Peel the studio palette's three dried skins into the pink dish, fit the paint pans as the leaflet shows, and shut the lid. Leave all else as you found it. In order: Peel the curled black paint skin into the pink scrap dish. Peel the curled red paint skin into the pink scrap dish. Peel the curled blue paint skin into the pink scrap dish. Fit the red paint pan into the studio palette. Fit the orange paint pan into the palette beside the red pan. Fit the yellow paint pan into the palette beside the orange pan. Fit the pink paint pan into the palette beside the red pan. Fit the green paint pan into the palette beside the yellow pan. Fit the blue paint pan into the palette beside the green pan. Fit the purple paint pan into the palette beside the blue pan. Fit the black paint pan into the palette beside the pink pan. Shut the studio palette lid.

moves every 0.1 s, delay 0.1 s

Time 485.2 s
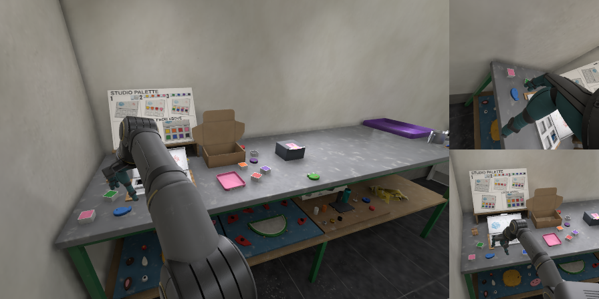C524 R433576356500600500415500553080t513490603i518589604m503590605e497553282 E442524

hold
R500499501
R500496501e500496500
R500491501e500491500
R500486500e500486500
R500482500e500481500
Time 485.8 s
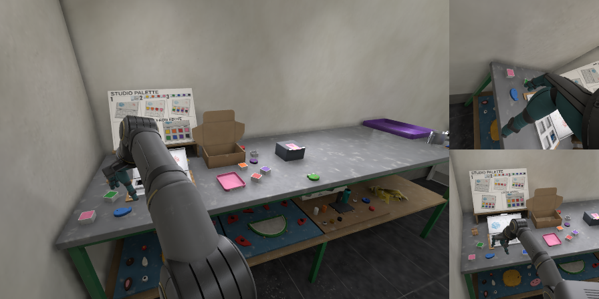C524 R434576356500600500415500553080t513490603i518589604m503590605e497553282 E442524

R499478500e500478500
R499474501e499476501
R499471501e498476501
R500471501e498476501
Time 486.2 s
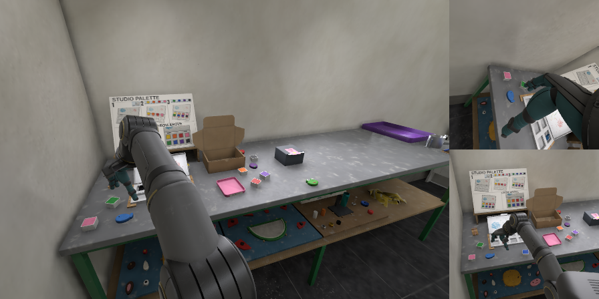C524 R433576356500600500415500553080t513490603i518589604m503590605e497553282 E442524

R500474500e500476500
R500476500e501476500
R500477500e500476500
R500476501e500476500
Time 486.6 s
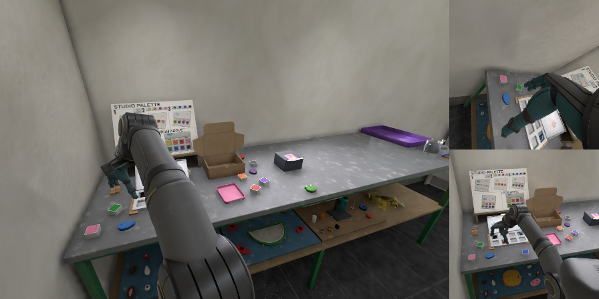C524 R433575356500600500415500553080t513490603i518589604m503590605e497553282 E442524

R500477501e500476500
R499476501e500476500
R499477501e500476500
R499476501e500476500
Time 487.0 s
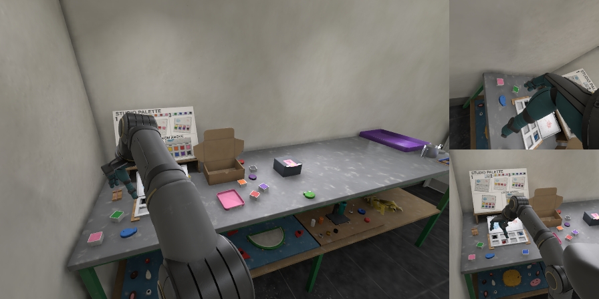C524 R434575356500600500416500553080t513490603i518589604m503590605e497553282 E442524

R500477500e500476500
R500475500e500476500
R500476501e500476500
R500475501e500476500
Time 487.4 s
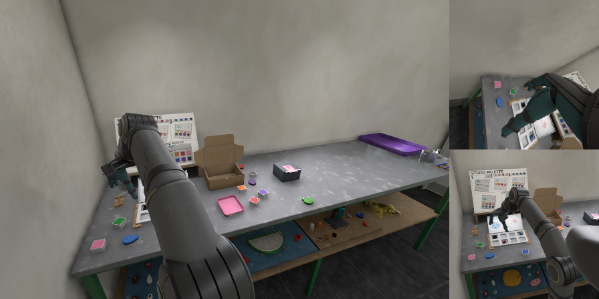C524 R434575356500600500415500553080t513490603i518589604m503590605e497553282 E442524

R500477501e500476500
R500476500e500476500
R499476500e500476500
R499477501e500476500
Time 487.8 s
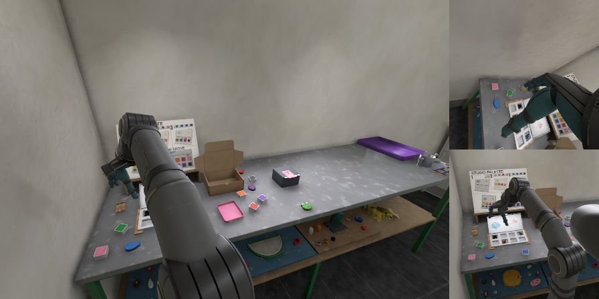C524 R434575356500600500415500553080t513490603i518589604m503590605e497553282 E442524

R500476501e500476500
R500476501e500476500
R500475500e500476500
R500476501e500476500
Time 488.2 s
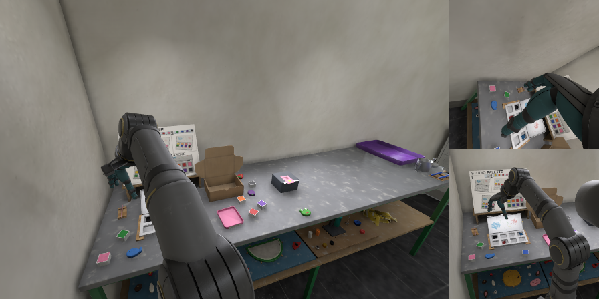C524 R434575356500600500415500553080t513490603i518589604m503590605e497552282 E442524

R500477501e500476500
R500477501e500476500
R499477501e500476500
R499478501e501476500
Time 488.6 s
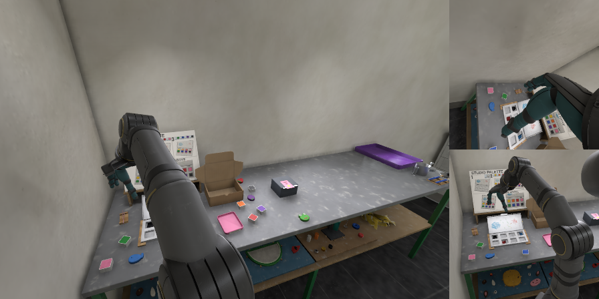C524 R434575356500600500415500553080t513490603i518589604m503590605e497553282 E442524

R499481501e502476499
R500484500e502479499
R500489500e501486499
R500494501e500493500
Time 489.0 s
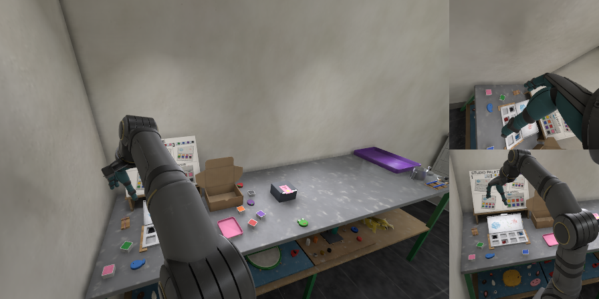C524 R433576356500600500415500553080t513490603i518589604m503590605e497553282 E442524

hold
hold
hold
B501500499
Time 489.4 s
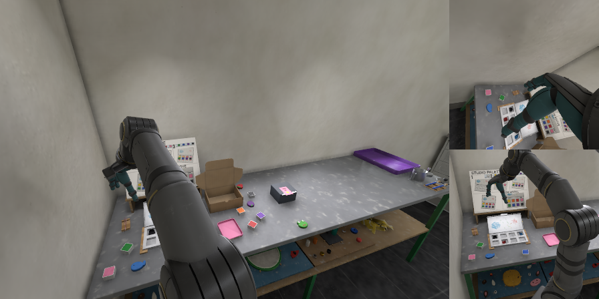C524 R434577356500600500415500553080t513490603i518589604m503590605e497553282 E442524

B503500492
B507501480
R499500501 B511502467
B516502455
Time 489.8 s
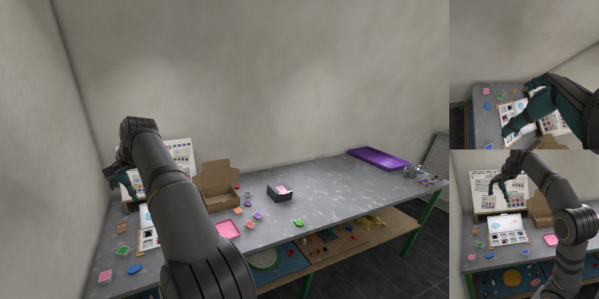C524 R433576356500600500415500553080t513490603i518589604m503590605e497553281 E442524

B520502445
B523502437
B525502431
B526502426
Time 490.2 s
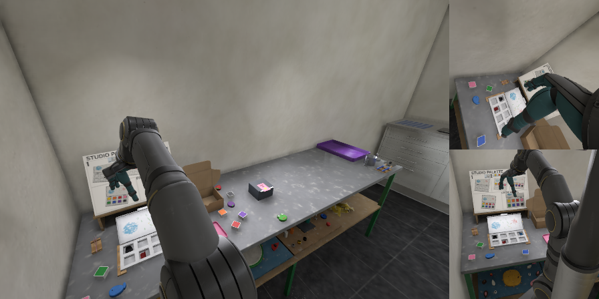C524 R434576356500600500415500553080t513490603i518589604m503590605e498553281 E442524

B527502424
B527502424
B527502426
B525502430
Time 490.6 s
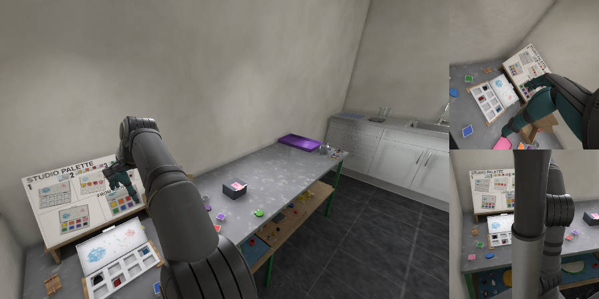C524 R434577356500600500415500553080t513490603i518589604m503590605e499553281 E442524

B522502437
B519502445
B516501455
B512501467
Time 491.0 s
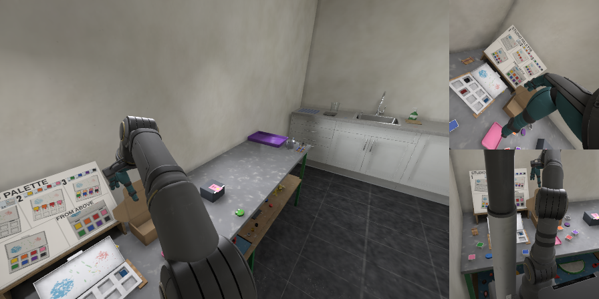C524 R434577356500600500415500553080t513490603i518589604m503590605e498553281 E442524

B507501479
hold
hold
hold
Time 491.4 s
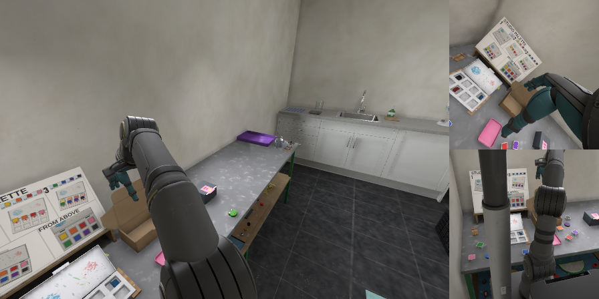C524 R434576356500600500415500553080t513490603i518589604m503590605e497553282 E442524

hold
hold
E508504
E529515
E561532
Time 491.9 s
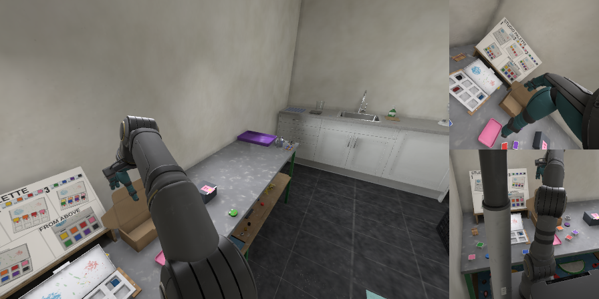C524 R434576356500600500416500554080t513490603i518589604m503590605e498553282 E442524

E595550
E621564
E635571
E636571
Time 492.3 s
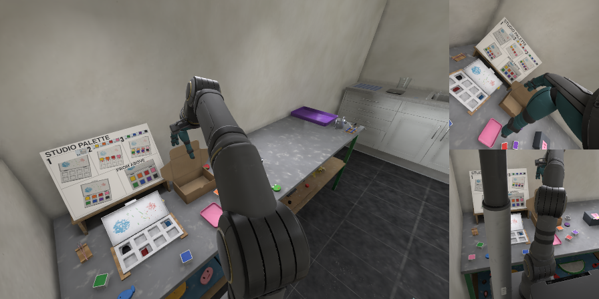C534 R482572373500600500439500579080t513490603i518589604m503590605e516549281 E462535

E622564
E595550
E559531
hold
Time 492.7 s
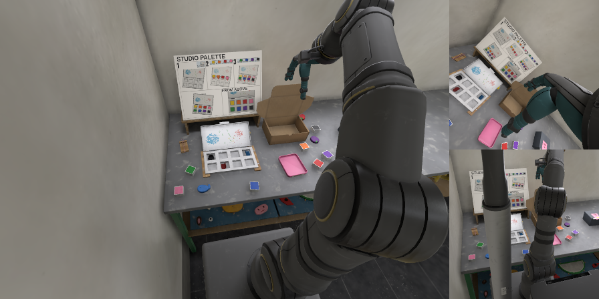C550 R560567366500600500489500599080t513490603i518589604m503590605e541544270 E493551

hold
hold
hold
hold
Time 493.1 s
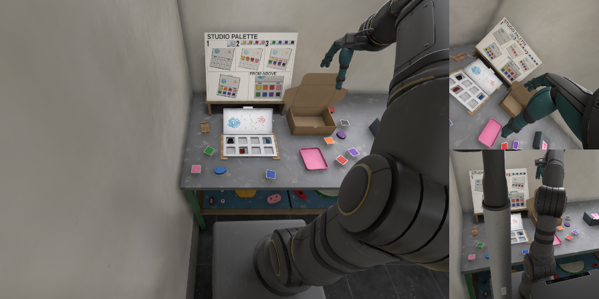C553 R573566361500600500499500600080t513490603i518589604m503590605e545543267 E499554

hold
R494511505t500502501i500498501m500498500
R486523510t500507501i500493501m500492500
R478537516t500511501i500489501m500488500
R473545520t500513500i500488500m500488500
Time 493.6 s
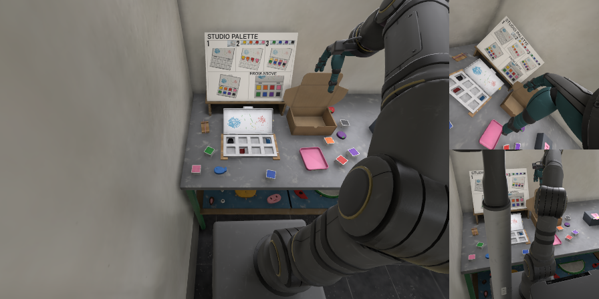C553 R570571363500600500499500600078t513494604i518584606m503585605e545543266 E499554

R470550522t500512500i500489500m500488500
R468552522500501500500t500512500i500489500m500488500
R468552522t500513500i500488500m500488500
R468552522t500513500i500489500m500488500
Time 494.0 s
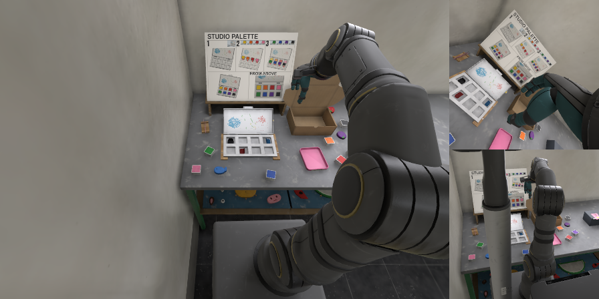C553 R558590371500600500500500600048t513509605i518570606m503570605e544543268 E499554

R469552522t500511500i500488500m500488500
R469552521t500510500i500487500m500488500
R468552521t500509500i500494500m500495500
R468552520t500503500i500495500m500495500
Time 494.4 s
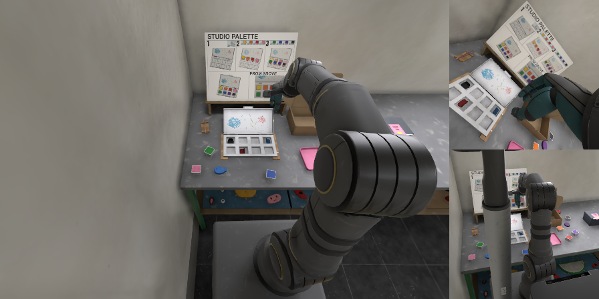C553 R547610379500600500500500600021t513522605i518555606m503555606e542544277 E499554

R467552519500501500500t500503500m500497500
R467553517t500502499i500496499m500497499
R467553515t501508498i500493498m500496499
R467553514t500502500i500499500m500499500
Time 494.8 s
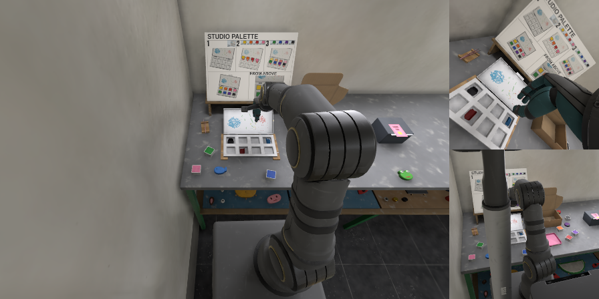C553 R534630386500600499501501600013t513526604i518551605m504552605e537548289 E499554

R467553514i500502500
R468553514i500503501
R469554514501501500500m500501500
R471552514
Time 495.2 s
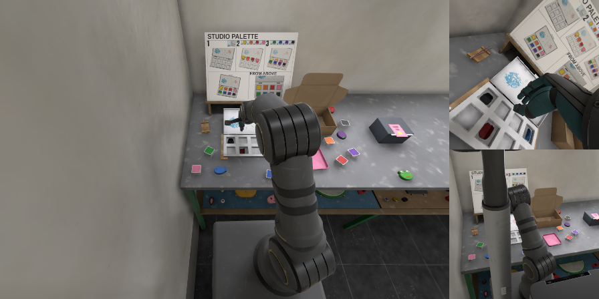C553 R521651392500600499501501600011t513528604i518551605m503551605e528556301 E499554

R477544511
R484533508
R492518504
hold
